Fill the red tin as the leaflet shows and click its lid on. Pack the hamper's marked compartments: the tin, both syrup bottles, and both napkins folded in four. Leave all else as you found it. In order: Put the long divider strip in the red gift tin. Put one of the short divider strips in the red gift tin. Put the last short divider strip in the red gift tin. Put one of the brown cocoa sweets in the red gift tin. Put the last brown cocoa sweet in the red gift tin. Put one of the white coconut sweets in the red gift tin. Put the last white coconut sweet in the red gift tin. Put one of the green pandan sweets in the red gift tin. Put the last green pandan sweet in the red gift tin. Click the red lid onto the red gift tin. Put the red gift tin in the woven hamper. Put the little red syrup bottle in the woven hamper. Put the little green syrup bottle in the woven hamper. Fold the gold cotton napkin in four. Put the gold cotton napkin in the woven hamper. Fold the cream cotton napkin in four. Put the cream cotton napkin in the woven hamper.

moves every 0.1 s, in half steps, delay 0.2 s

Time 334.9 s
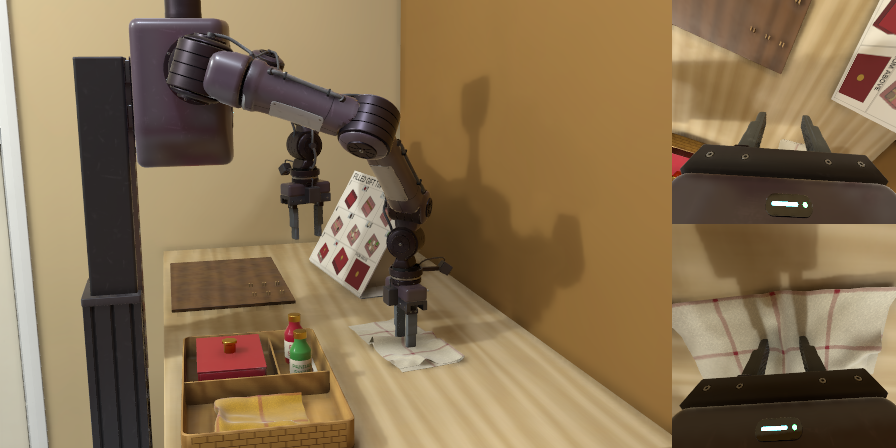C511 R536640639500600500532500405043e514523586 L483597703501600500586500551050e454499764

R495508494500500500494
hold
R495508494
hold
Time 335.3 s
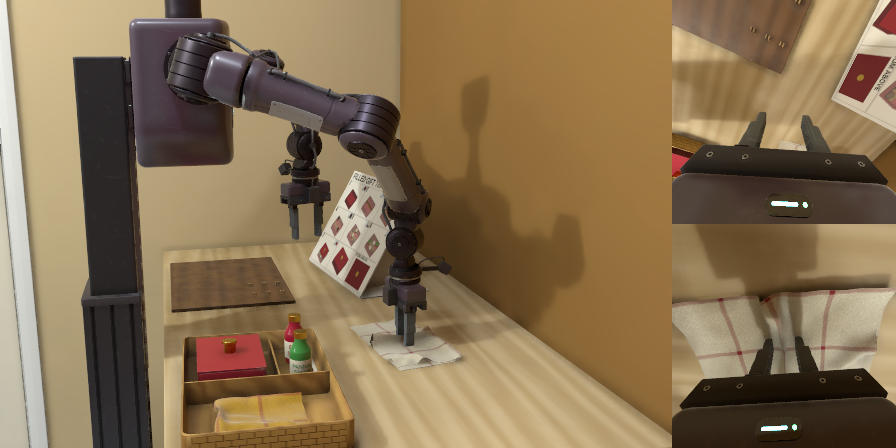C511 R535640639500600500532500405031e514523585 L483597703501600500586500551050e454499764

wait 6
R495508494499500502492
hold
hold
hold
R495508494
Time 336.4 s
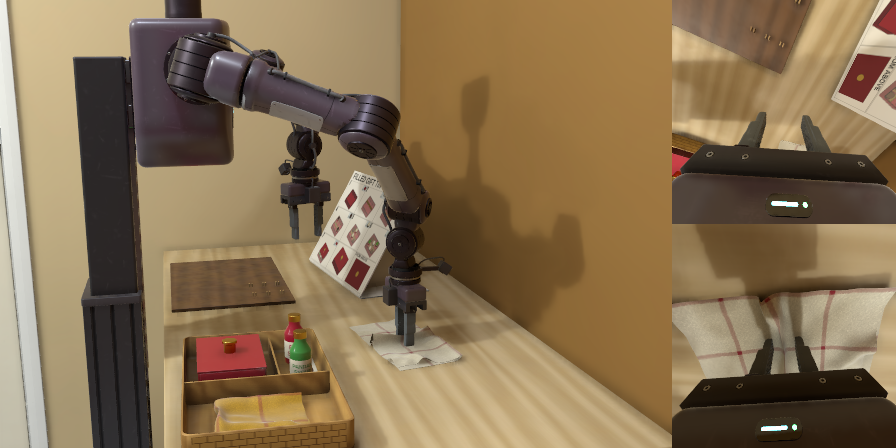C511 R535640639500600500532500405024e514523586 L483597703501600500586500551050e454499764

hold
R495508494500500500492
hold
hold
hold
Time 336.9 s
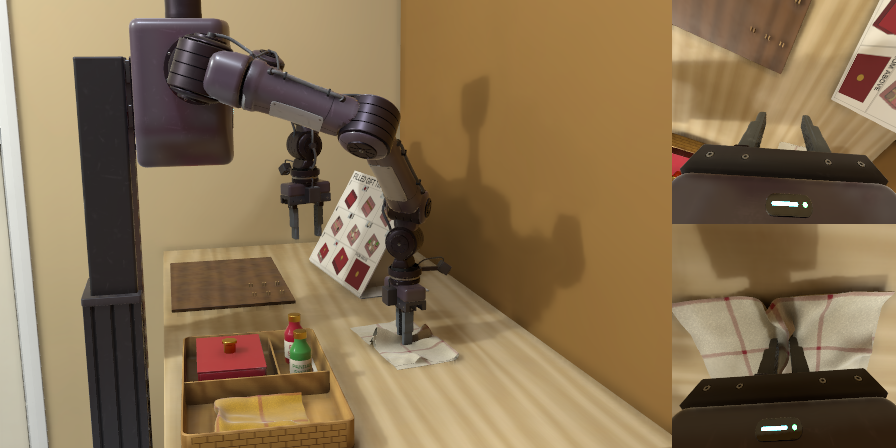C511 R535640639500600501532501405016e514523585 L483597703501600500586500551050e454499764

R495508494497500500494
hold
hold
hold
R494510491500500500496
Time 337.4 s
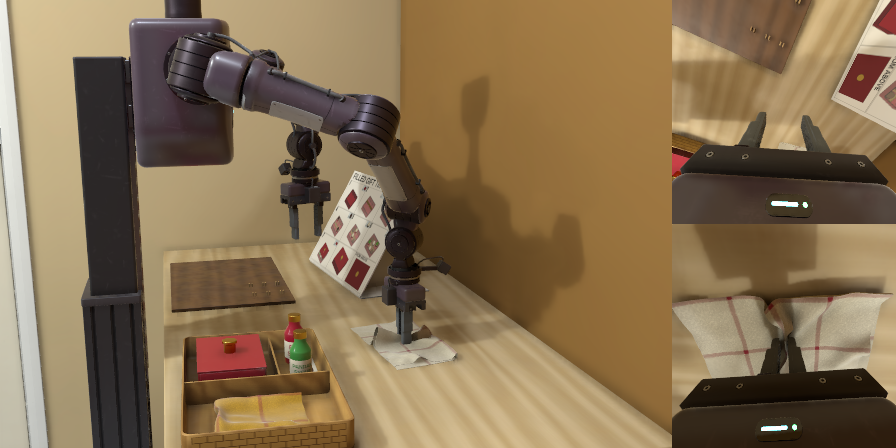C511 R535640639500600500532500405010e514523586 L483597703501600500586500551050e454499764

hold
R495508494499500502497
hold
hold
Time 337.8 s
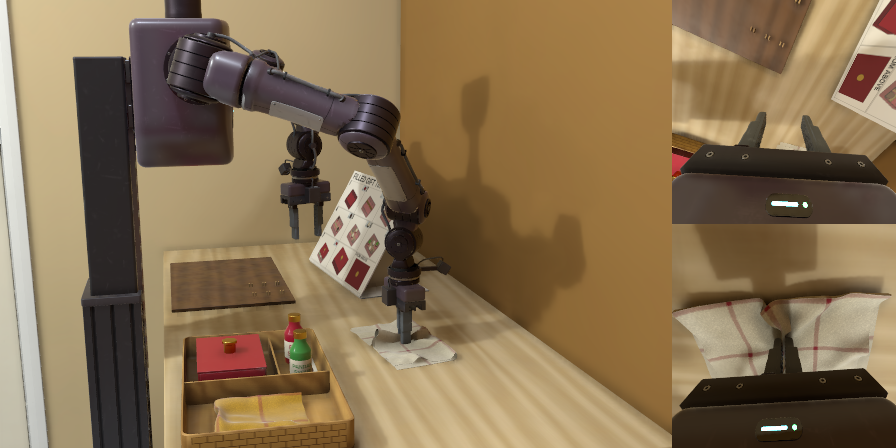C511 R535640639501600500532500405003e514523585 L483597703501600500586500551050e454499764

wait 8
R493502495
R493494495
R498482496
R500470497
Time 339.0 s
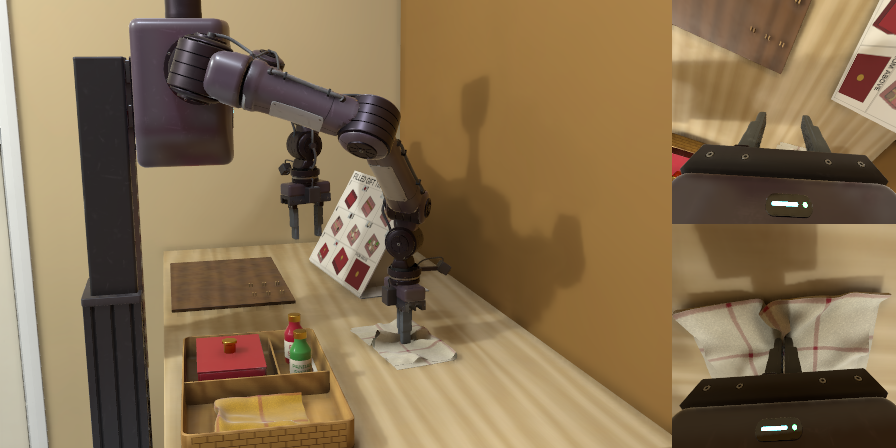C511 R535640639500600500532500405003e514523585 L483597703501600500586500551050e454499764

R498466499
R500466500
R500468500
R500468500
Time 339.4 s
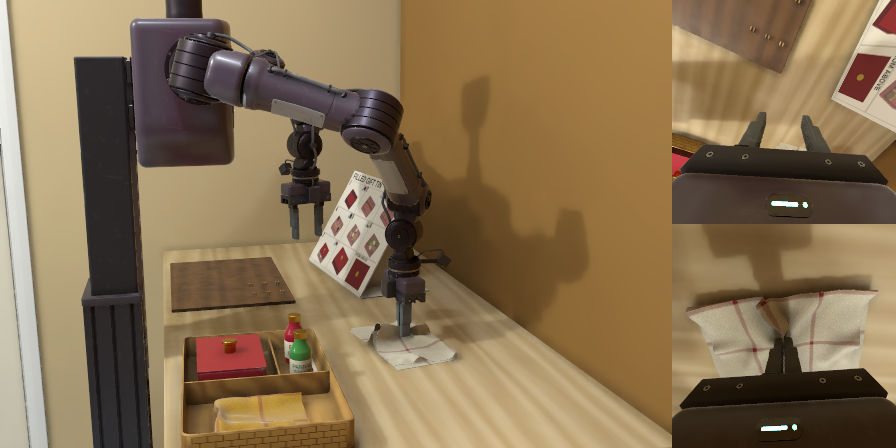C511 R535635639500600500532500405003e514520583 L483597703501600500586500551050e454499764

R498474499
R498482499
R498490499
hold
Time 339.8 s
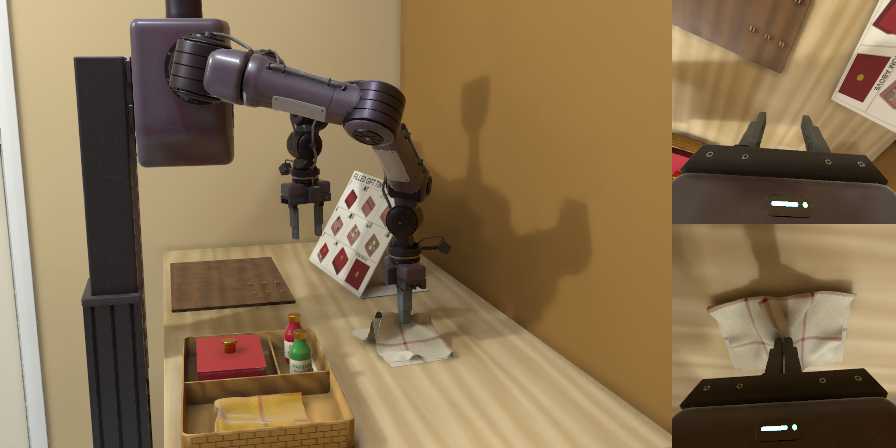C511 R535628639500600500532500405003e515516581 L483597703501600500586500551050e454499764

hold
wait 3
R498500496
hold
R500498497
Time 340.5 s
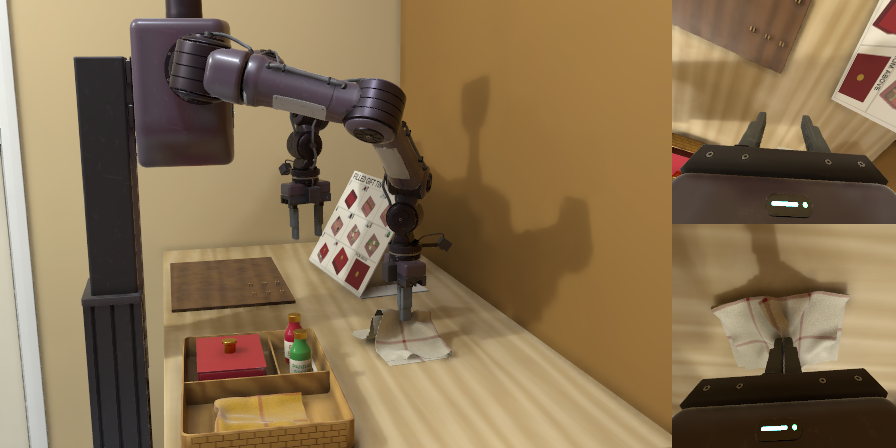C511 R535627639500600500532500405003e515516581 L483597703501600500586500551050e454499764

hold
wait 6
R497482498
R497464498
R498444499e505468489
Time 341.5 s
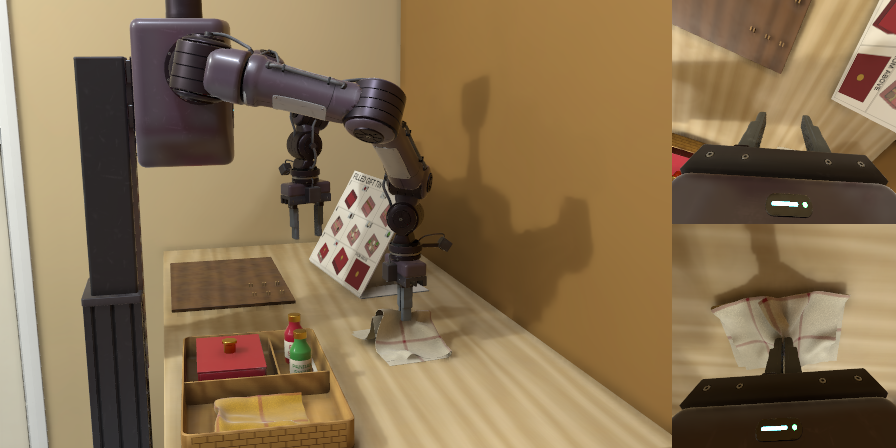C511 R535626639500600500532500405003e515515580 L483597703501600500586500551050e454499764

R498430499e507458490
R499424494
R499426487
R498436479500508500500
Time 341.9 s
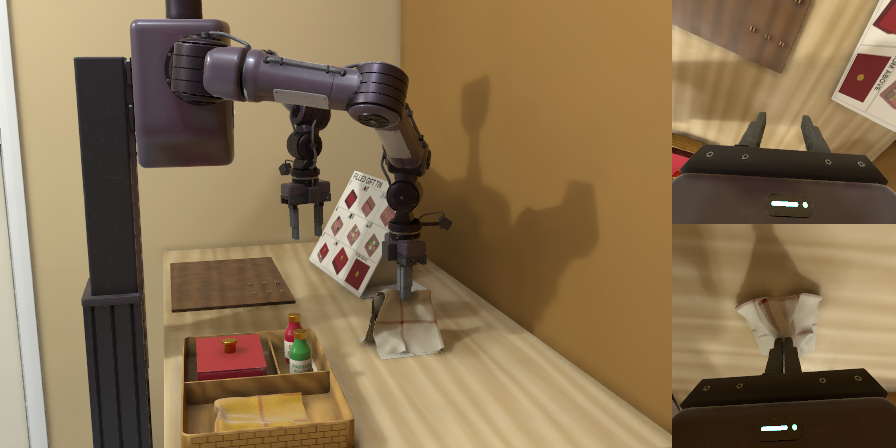C511 R535612638500600500532500405003e516506576 L483597703501600500586500551050e454499764

R498448472500516500500
R497460466500522500500
R497468463500528500500
R497472459500532500500
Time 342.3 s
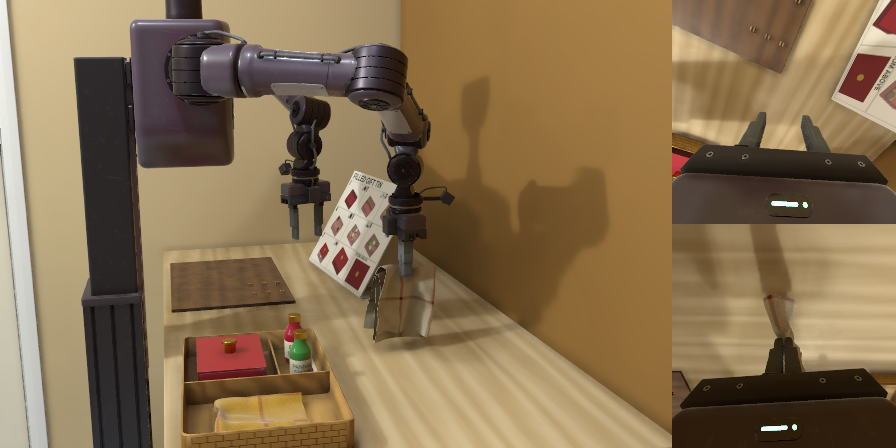C511 R535601634500600500525500403003e516502570 L483597703501600500586500551050e454499764

R500474456500532500500
R497478453499530502500
R495482452499530502500
R496482450500532500500
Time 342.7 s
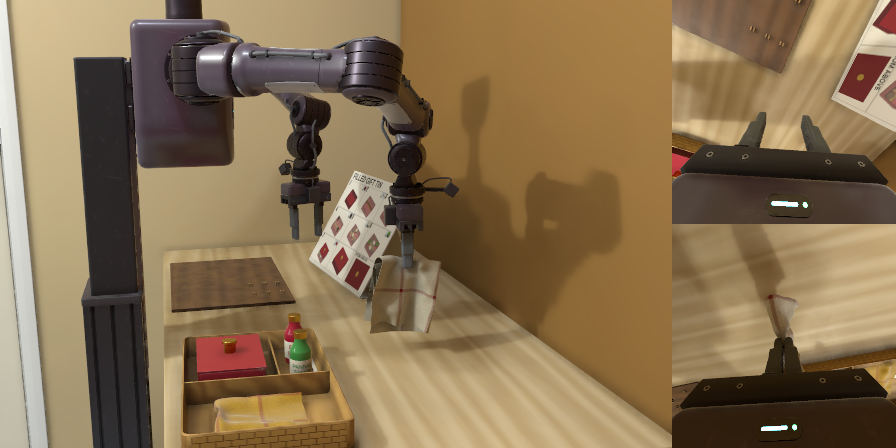C511 R535595624500600500499500400003e512499559 L483597703501600500586500551050e454499764

R496484450500532500500
R494486449500532500500
R496490448500532500500e479494460
R494492447500530500500e476494461
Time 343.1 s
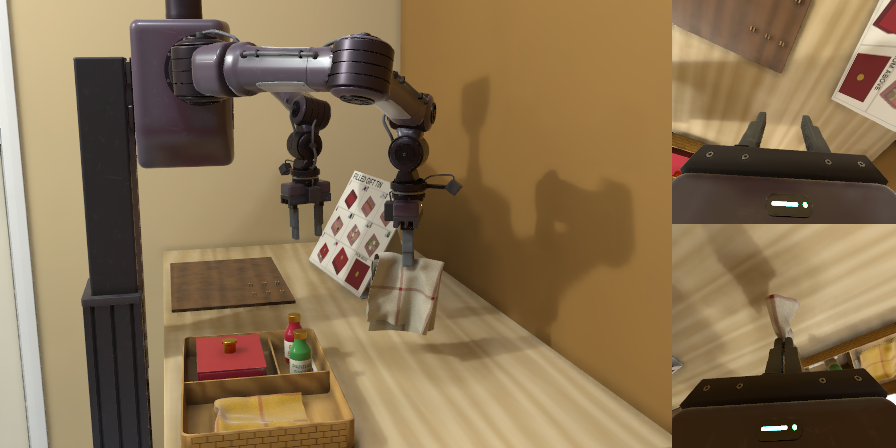C511 R534592614500600500478500403003e508498551 L483597703501600500586500551050e454499764

R491494447500530500500e474496461
R491496447500532500500
R490498446500532500500
R490500446499532502500
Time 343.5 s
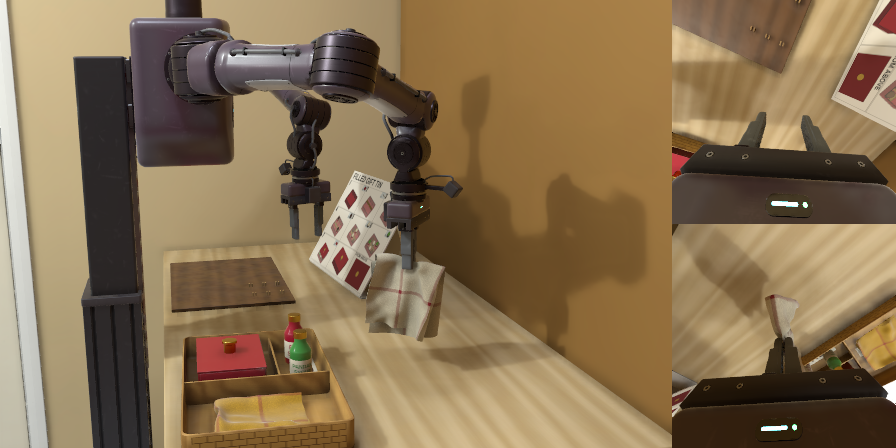C511 R533590603500600500455500411003e502497542 L483597703501600500586500551050e454499764

R491500447499530502500
R491498447498530499500
R491498447498532499500
R490498446500532500500
